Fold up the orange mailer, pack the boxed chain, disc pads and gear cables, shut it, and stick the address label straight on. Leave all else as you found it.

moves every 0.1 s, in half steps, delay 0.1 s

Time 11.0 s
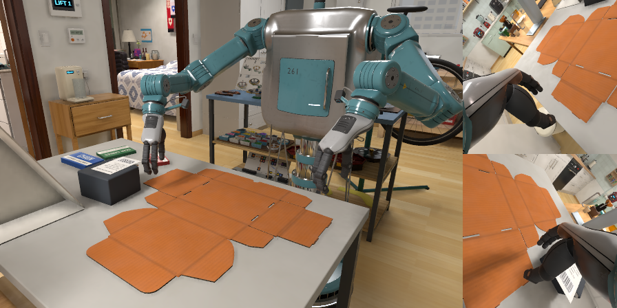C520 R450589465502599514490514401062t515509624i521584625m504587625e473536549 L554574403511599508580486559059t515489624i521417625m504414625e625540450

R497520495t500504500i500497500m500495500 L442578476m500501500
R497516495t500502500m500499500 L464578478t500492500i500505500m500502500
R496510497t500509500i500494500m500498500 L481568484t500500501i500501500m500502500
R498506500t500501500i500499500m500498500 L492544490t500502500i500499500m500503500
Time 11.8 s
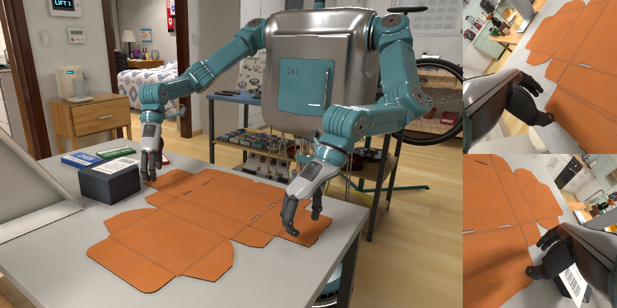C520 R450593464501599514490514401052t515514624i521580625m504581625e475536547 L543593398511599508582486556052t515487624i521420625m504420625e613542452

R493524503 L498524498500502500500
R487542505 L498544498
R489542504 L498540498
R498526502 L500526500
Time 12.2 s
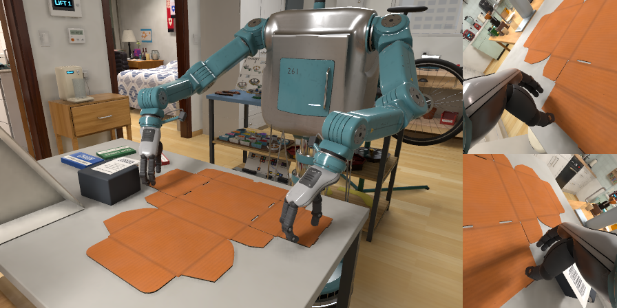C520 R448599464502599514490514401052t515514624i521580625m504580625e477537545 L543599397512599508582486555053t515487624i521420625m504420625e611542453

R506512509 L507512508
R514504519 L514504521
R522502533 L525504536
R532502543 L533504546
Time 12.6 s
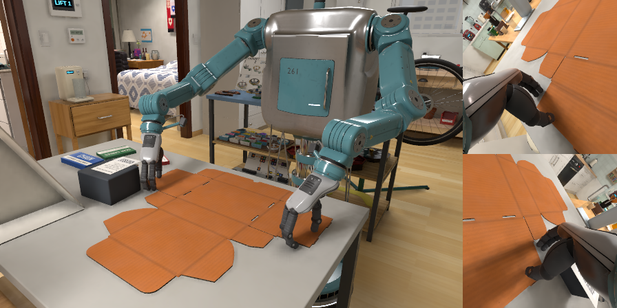C520 R450601467501599514490514401052t515514624i521580625m504580625e475540551 L544601400511599507582487555053t515487624i521419625m504420625e616546455

R535502550 L537504549
R536502550 L536504550
R535502550 L536504550i501502500
R533502548 L537504549
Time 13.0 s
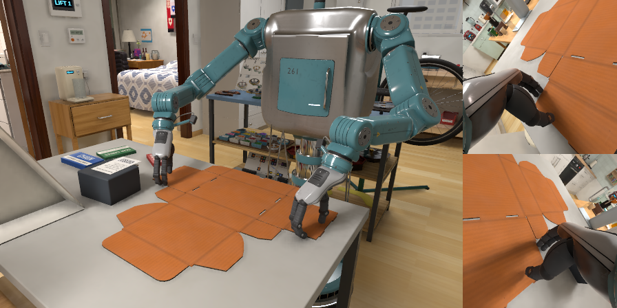C520 R457601477501599513490513401052t515514624i521581625m504580625e473546566 L551601409511599507582487556053t515487624i521419625m504420625e628551458

R525502536i501499500 L529504539
R514500521e491498523 L517502524
R505488507 L507490508i500502501
R504472499 L498474502t500502500i500500501m500497500
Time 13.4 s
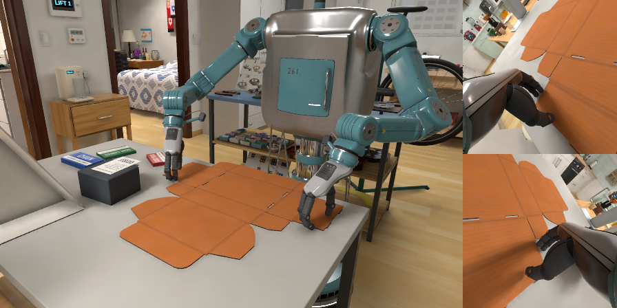C520 R461601484501599514490514401052t515514624i522581625m504580625e471546572 L556601416511599507582487555053t515487624i522419625m504420625e634552460

R533452501492500500500 L485454511500508500500i500498500
R567444510484498501500 L476446528500520502500
R592458519475496501500i499500500 L468458538499528504500t500505500i499495499m500496500
R601476523469496500500 L459478540501534504500t500502500i499497500m500498500
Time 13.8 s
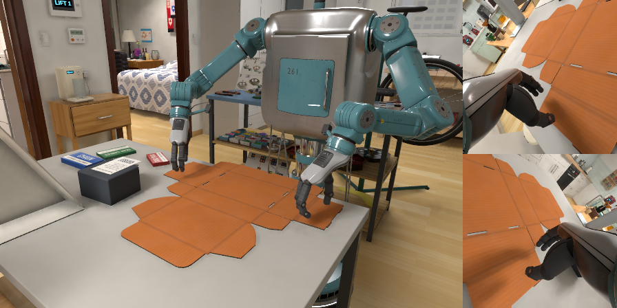C520 R471591484500600506491506401052t515514624i522580625m504580625e471547579 L553592420511599506587488548056t515489624i522418626m504417625e633550458

R607486526467496499500 L455494542501536504500t500507500i500493500m500494500
R608490529467496501500 L455496542501536506500t500502500i500498500m500498500
R608492529465496501500 L455496542499534506500t500506500i500494500m500494500
R609492527465494501500 L455496542499534506500t500502500i500498500m500498500
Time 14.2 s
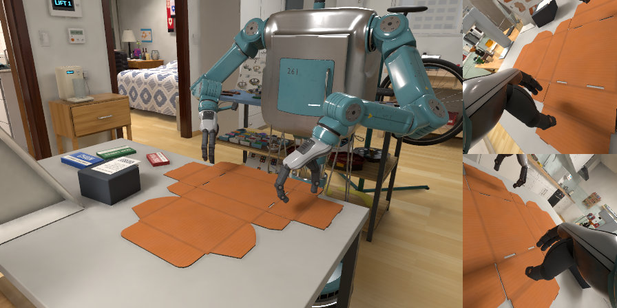C520 R493588489499598481494481402052t515514624i521580625m504580625e479555593 L543590429508600504597491523067t515494624i521413625m504412625e628550458

R607494526467494501500 L453496541501536506500t500507500i500493500m500493500
R605496526467496501500 L455496542501536506500t500502500i500498500m500498500
R606506522469496500500 L455496542499536506500t500507500i500494500m500494500
R603516517475496501500 L456498544499536504500t500503500i500498500m500498500
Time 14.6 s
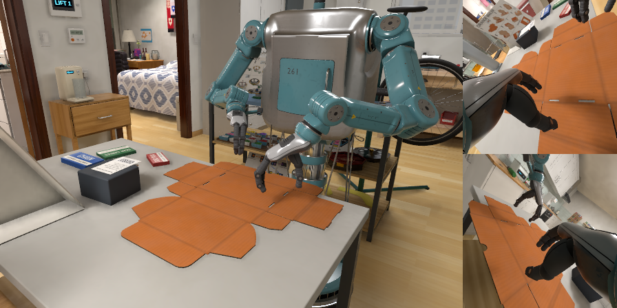C520 R516587493499591458497458409052t515514624i521580625m504580625e497564605 L533589437505600501600495497077t515499624i521407626m504407625e620550458

R584530509485498501500 L455498540499534504500t500507500i500493500m500493500
R563536503 L457502538501534506500t500502500i500498500m500497500
R535524501 L462516535501530506500t500506499i500494499m500493500
R512510500 L470530528499522504500t500507499i500494499m500492500
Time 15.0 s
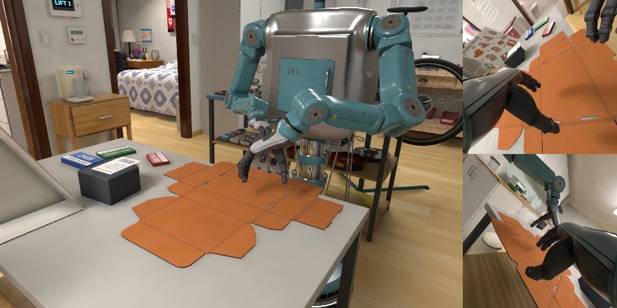C520 R533593495499586450499450414052t515514624i521580625m504580625e512568609 L524589446501600500596499472090t515505624i521401626m504401625e612549459

L482522517500512502500i500494499
hold
hold
hold
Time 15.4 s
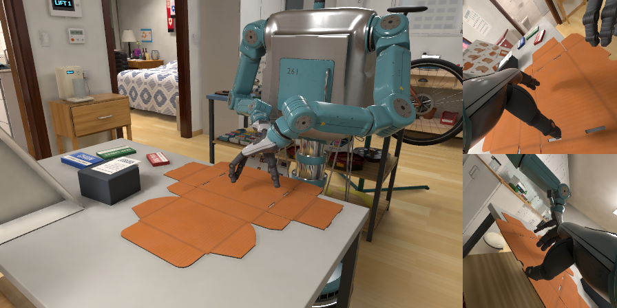C520 R533593495499586450499450414052t515514624i521580625m504580625e512568609 L521593449500600500593500464096t515512623i521395624m504394625e610550460

L500502500
hold
hold
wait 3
R496520497 L479516504
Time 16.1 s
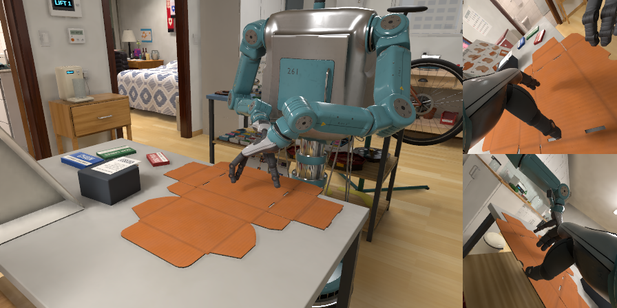C520 R533593495499587450499450413052t515514624i521580625m504580625e512568609 L521593449500600500594500465096t515512623i521395625m504394625e610550460

R491542492 L459532510500502502500
R490552490 L457538511
R490548488 L468534508500502502500
R481530472 L483534505
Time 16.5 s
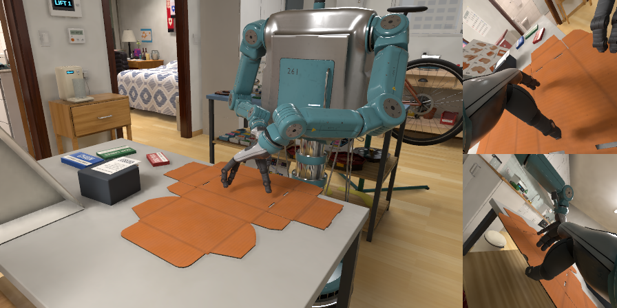C520 R531602493500587450499450413052t515514624i521580625m504580625e514569608 L514599451499600500593501464096t515512623i521395625m504393625e602550463

R470506459t500502500i500498500m500498500 L494532501
R474476466502500500500t500504500i500497500 L500522500
R484454480504500501500t500511499i500493499m500497499
R485444485506500499500t500523497i500488499m500494499
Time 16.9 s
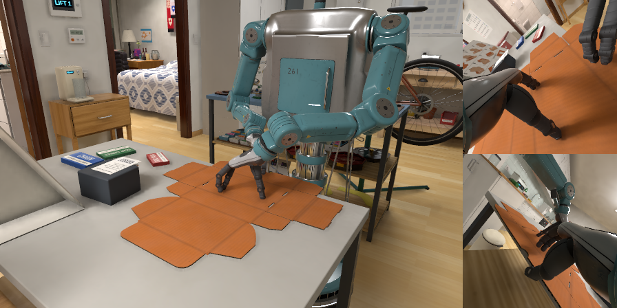C520 R527601487499587451499451413051t517512624i521578625m504579625e508569601 L511602451497600500593503463096t514513623i521395625m504393625e600550464

R484448480510502500500t500526496i500488498m500494499e461496463 Lt502498501
R476454468514508501500t500528494i500488498m500494499e472500447
R470462459518514500500t500521494m500496499e486504432 Lt504498501
R464470450517518497500t497491502i500508502m500500501e497506426 Lt504497501
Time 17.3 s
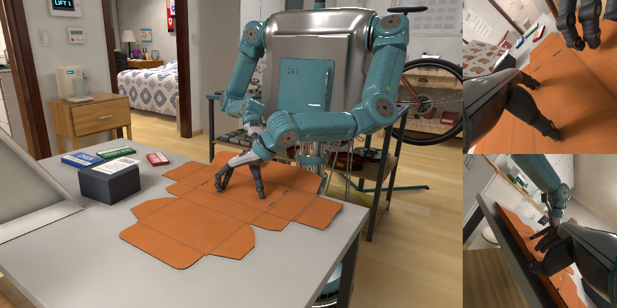C520 R523592483498591459495458409021t518531622i521563623m504572624e503569592 L511602451497600499593502463096t513513622i521395625m503393625e600550464

R461482443513520499500t497485503e505506426 Lt505497501
R457496442508522500500t497485503e511504435 Lt505497501m502501501
R458508448502520500500t496495501 Lt505498501
R470512467500512502500t495500500 Lm502503502
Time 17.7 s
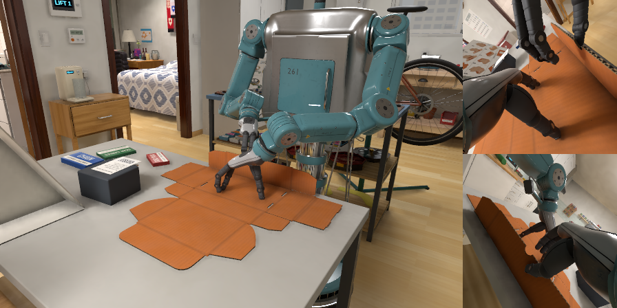C520 R515589472494594467481466408043t518514625i521572625m504572625e505570578 L511602451497600499593503463096t514512623i521395625m503391624e600550464

Rt494504499 Lt505498501
Rt494505499 Lm502504502
R495500505502502500500t496505499 Lt505498501
R495480534511504498500t498510499i500496500m500498500 Lt506498500
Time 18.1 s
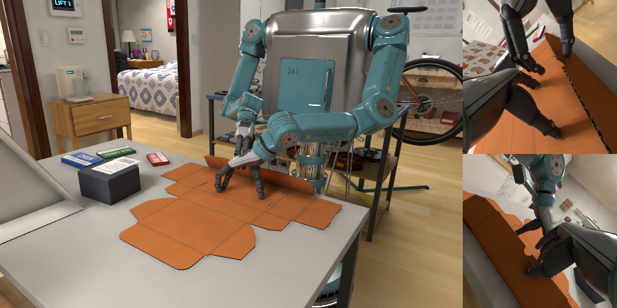C520 R513590470492594467478466409043t516515625i521572625m504572625e505570577 L511602451496600499593503463096t514512623i521395625m503392625e600550464

R493458562521508496500t499510499 L509516508m503504501
R476448568530510492500t499506499i500499500m499500500 L514502521501504494500m502505501
R455448558535508489500t499500500i500504500m500503500 L520486539499510496500t505498500
R440462553527502477500t499493500i500509500m500508500 L530486563496520499500
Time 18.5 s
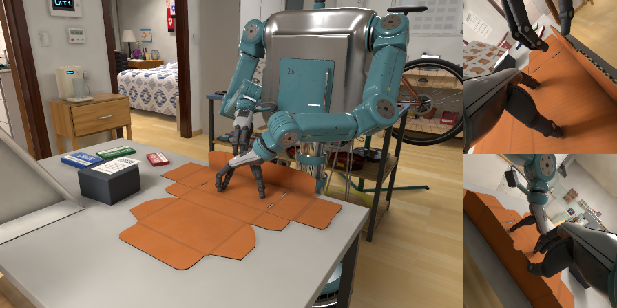C520 R510582482496598483471482406033t515523624i521570625m504571625e501568576 L513602453498600500592502462096t519511623i521395625m505395626e603552464

R434476554516500462500t500497500i500504500m500503500 L539494588494526501500t497501501m499499500
R429484555511500457500t500493500i500507500m500506500 L544504593491522502500t496502500m499497499
R430488551509500457500t500498500i500502500m500502500 L543508580491514504500t496502500m499497499
R434492541509500457500t500493500i500507500m500507500 L532506554495508503500t498501500
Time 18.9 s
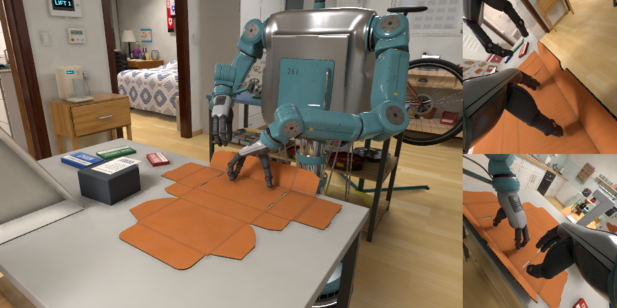C520 R497577493521598494469501405047t515516624i521578625m504578625e491564584 L521601470496600494585501448096t517512623i521395625m505395626e614558467

R438494534507500457500t500498500i500502500m500502500 L521502535
R443500519504502462500t500493500i500506500m500506500 L527502538
R450508506503504466500t500498500i500502500m500501500 L538502551
R458512493500506469500t500493500i500507500m500506500 L545500560i500498499
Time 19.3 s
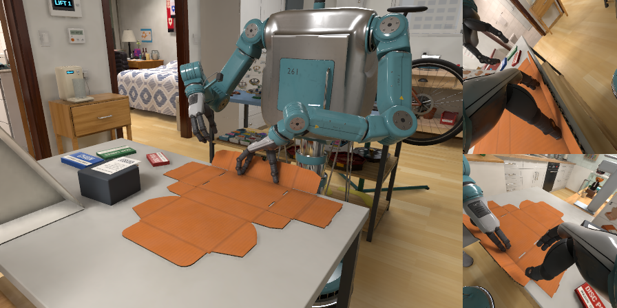C520 R485576499549587497470514406058t515511624i521583625m504584625e486561586 L527601480494600493584501446096t515513623i521395625m505394625e621560470

R460514488500506469500t500498500i500502500m500502500 L539502557500500500500i501498499
R461518484500506469500t500493500i500506500m500507500 L524506534493500503500
R461520482500506471500t500498500i500502500m500502500 L508512510486500509500
R461520482500506471500t500493500i500507500m500507500 L500514500479500514500
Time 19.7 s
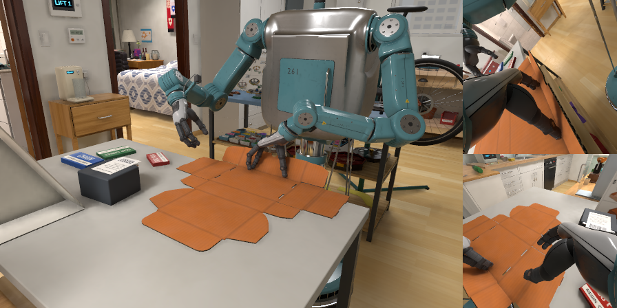C520 R477579497568573495470521407069t515505624i521589625m504589625e484560581 L534602489492599489584501446096t515513623i521397625m504394625e627563473

R461520482500506471500t500498500i500502500m500502500 L503516505474500517500i500495498
R461520482500506471500t500493500i500507500m500507500 L503518505471500521500
R461520482500506471500t500497500i500502500m500503500 L504520503469500520500i500494498m499500500
R461520484500506471500t500492500i500507500m500507500 L504520503469500520500t500499500i500494498
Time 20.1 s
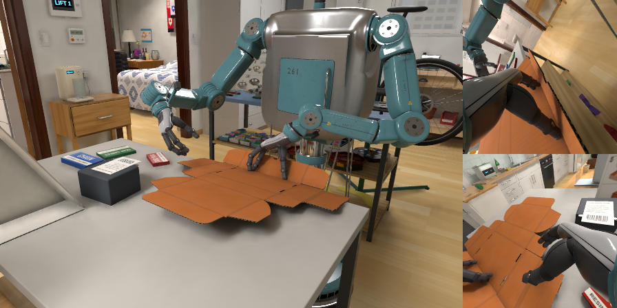C520 R469582493582556492472527408080t515499624i521595626m504595625e481556572 L534604489478593471584503446096t515513623i521396625m505394625e634565478

R464520484499506473500t501490499i500507500m500511500 L504518503472500519500i500496498
R478512489501504484500t501491498i500507499 L502512500481500510500i500501500
Ri500505499 Li500502501
R498502500500500500500
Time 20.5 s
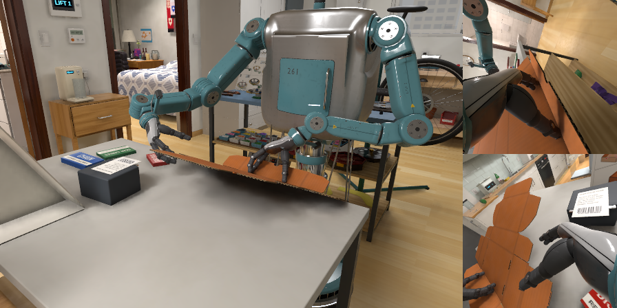C520 R464584490590543489474531409096t515489623i521602625m504605625e479552565 L534606489468585458583504445096t515512623i521393623m503393625e639567483

Rt500499500 Lm501500501
Lt501500500
hold
hold
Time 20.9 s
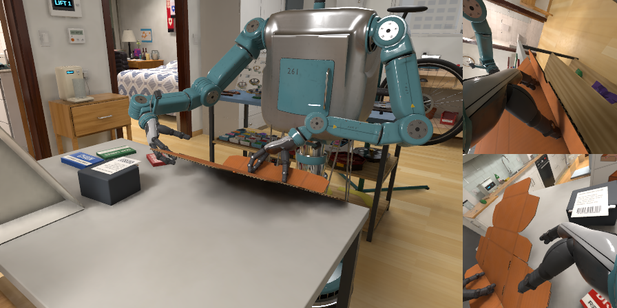C520 R463584490590543489474531409096t515488623i521604625m504606625e479552565 L534606489468585457583504445096t515512623i521394624m504394625e639567483

hold
hold
Lm501500500
R500502500
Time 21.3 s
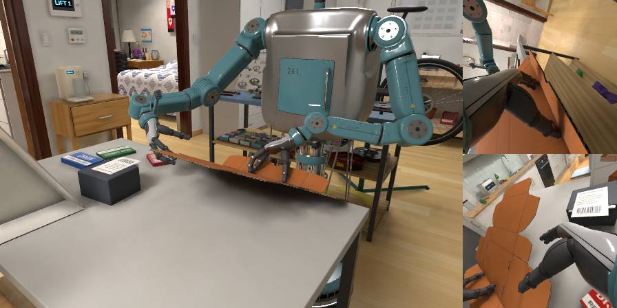C520 R463584490590543489474531409096t515488623i521604625m504606625e479552565 L534606489468585457583504445096t515512623i521394624m504394626e639567483

R510522484
R524548464
R538548455
R550530457
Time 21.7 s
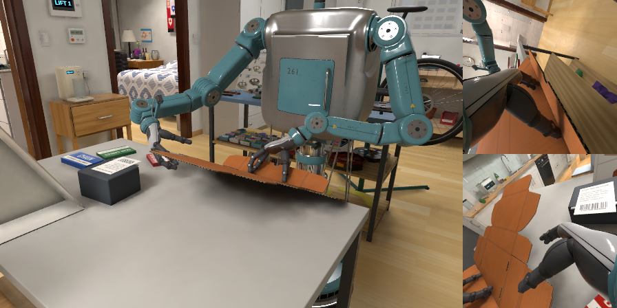C520 R467591485590542489474531409096t515488623i521604625m504606625e481552560 L534606489468585457583504445096t515512623i521394624m504394625e639567483

R552516466
R549510471
R546506475500502500500 L497502495508498491500
R546506477 L493498492517500485500
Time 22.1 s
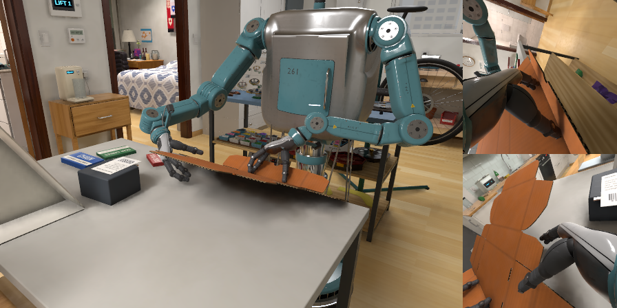C520 R477594478590543489474531409096t515488623i521604625m504606625e487556559 L534606489469585458583504445096t515512623i521394624m504394625e638567482

R532504482 L490492490524500481500
L490490488527500479500
L488484477525500479500
L485476464523500480500m499499500
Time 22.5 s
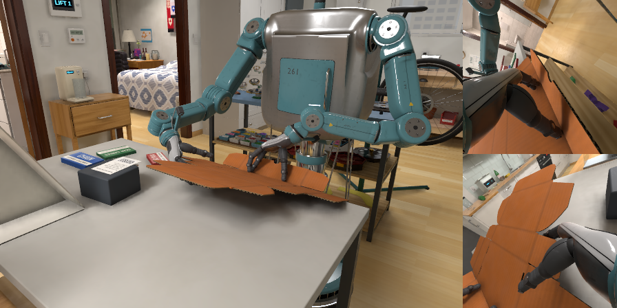C520 R483594475590543488473531409096t515488623i521604625m504606625e489558559 L533604488480594474583503445096t515512623i521394624m506394625e631564475

L483472443517502487500m499500500
Ri500502499 L485474423510504492500m499500500
L486480411505506495500
Ri501503499 L484480409505506497500
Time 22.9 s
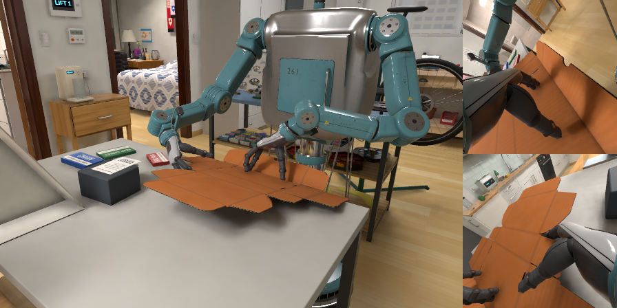C520 R483595475590543488473531409096t515488623i521604625m504606625e489558559 L530599476488598484582501443096t515512623i521394624m504393625e624557465

R500500500 L489494436505504497500
Ri501504499 L496512473
R503506505493496505500i500502499 L501526496
R506512509481492510500 L502530498
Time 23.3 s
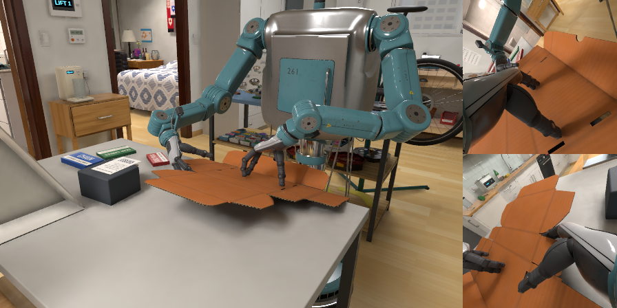C520 R483595475590543489473531409096t515488623i521607624m504606625e490558559 L528599465489599487581502441096t515512623i521394624m504393625e622555462

R507512508481492510500 L502534500
Ri502498501 L502538500m500501501
R502498498i503496502 L504534501m500501501
Ri504496502 L504526501
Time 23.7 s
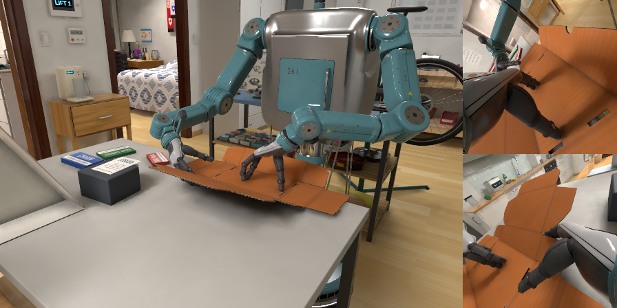C520 R484597477588547488476521405096t515488623i519609623m504606625e491559560 L527602465488598487581502441096t515514622i521394624m504394625e622556463

Lt501497501
Ri504495502 L506524499
Lt501496501
Ri503495502
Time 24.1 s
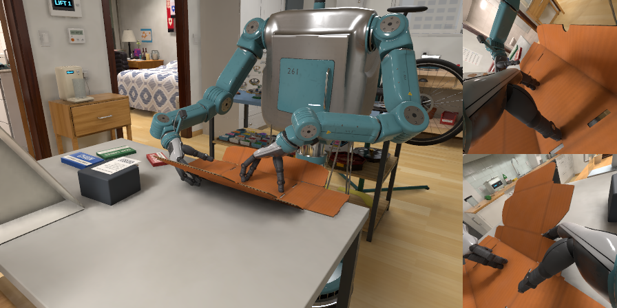C520 R483597477588547488475521405096t515488623i521607624m504606625e491559560 L527602465487598487581502441096t515514622i521394624m504394625e622556463

Lt501495501
Lm501500501
Ri503495502 Lt502495501
R504500501496496501500 Lt502494501
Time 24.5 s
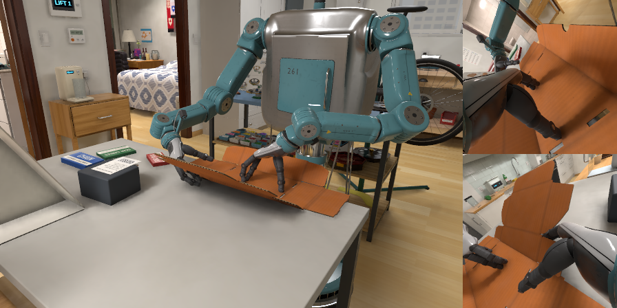C520 R483597477587547488475521405096t515488623i521606624m504606625e491559560 L528602465488598486581502441096t515513622i521394624m504393625e622556463

R507498504484490507500
R511498506477486514500 Li500501500
R515496507472484515500i502496501
R518496510472484515500 Li500502501
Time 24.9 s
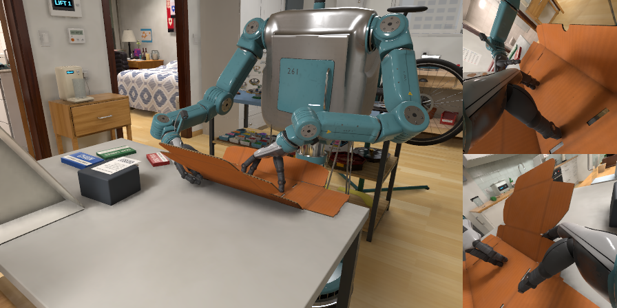C520 R484597478585551487480509403096t515488623i522605624m504606625e491560562 L528602465488598486581502441096t515513622i521393624m504393625e622555463

R522496513470484514500
R524498513470482516500i503498501 Lm501502502
R524498513472482517500
R525498515472482517500
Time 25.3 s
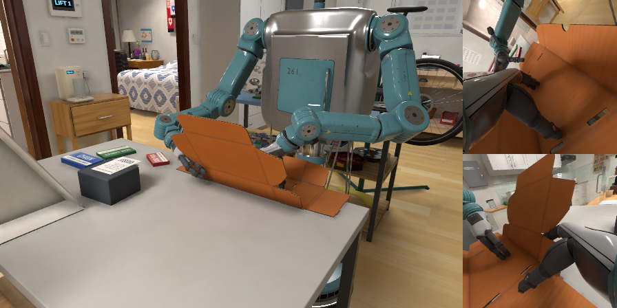C520 R486596481580557483488487402096t515488623i520605624m504606625e494563566 L528602465488598486581502441096t515513622i521394624m504393625e622556463

R528500524472482515500i504499500
R529500527477482514500
R523500517486488509500
Ri504500500
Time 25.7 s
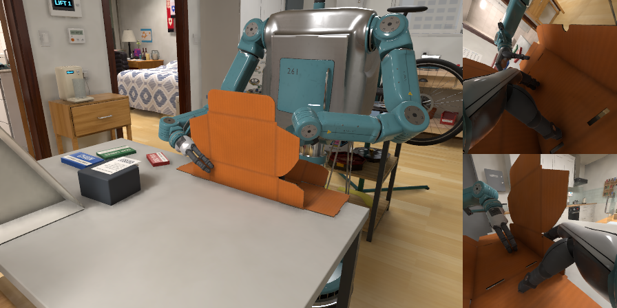C520 R490596486576561479499469405096t515488623i521605624m504606625e497566570 L528602465487598487581502441096t515513622i521395624m504393626e622556463

Ri503499500
R499502494504498499500i502497501 Lm501502500
R490502480516504491500i501495501
R478502469528510485500t500501501i500491503m500499500
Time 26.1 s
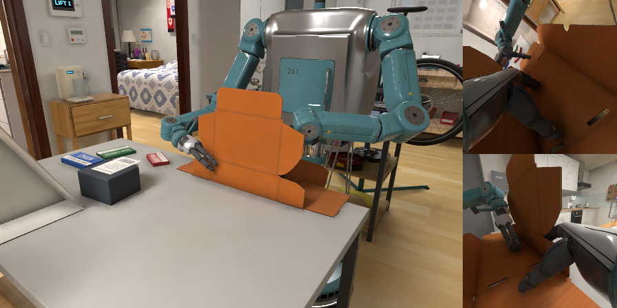C520 R490596485577561480499470405096t515488623i523605624m504606625e496565569 L528602465488598486581502441096t515513622i521395624m504393625e622556463

R468504475534512485500i500491502
R462506486534514485500t500503501i498494502m500497500
R460506494532516484500i498501500
R462504496531518486500t500504501i499501500m500497500 Lm500503501
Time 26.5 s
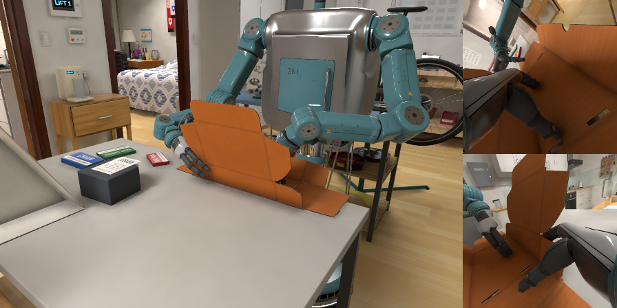C520 R484596481582555486487493401096t516490624i522598626m504604625e491560563 L528602465488598486581502442096t515513622i521394624m504393625e621556463

R465502501533520490500t500504501i499499500m500499500
R467502503532522492500t500510502i500494501m500497500 Li500500499m500503502
R468502506532522494500t500519503i499487502m500494501 Li500500499
R473502504527518496500t500528502i500482502m500491501 Lt502495501i501500500
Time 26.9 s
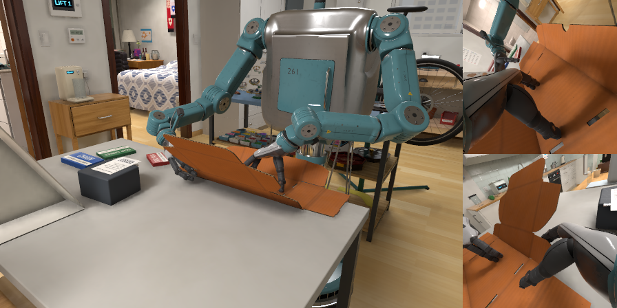C520 R477596481584552486473518405085t516498626i521596626m504601625e488559564 L528602465488598486581502441096t515513622i521394624m504393625e622556463

R483502503515512497500t500521501i500487501 Li500501501
R494502499504504499500t500512499i500492499m500495500 Li500500501m501504501
Rt500477497i500518497m500504499
Ri500523496
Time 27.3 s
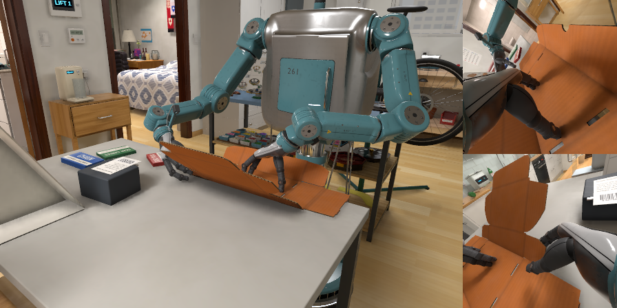C520 R474596482584552485467528410051t516521627i521581627m504593626e487558565 L528602465488598486581502441096t515513622i521394624m504393625e622556463

Ri500516497 Lt503495501
Ri500502500
hold
R498502498
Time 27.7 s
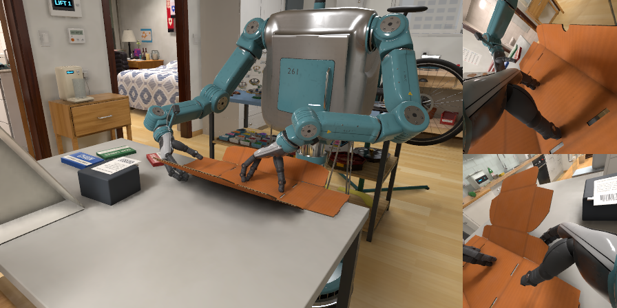C520 R474596482584552485467527410087t516496625i521600625m504598625e487558565 L528602465488598486581502441096t515513622i521395624m504393625e622556463

Li500499499
hold
Li500498499
hold
Li500497499m501505501
hold
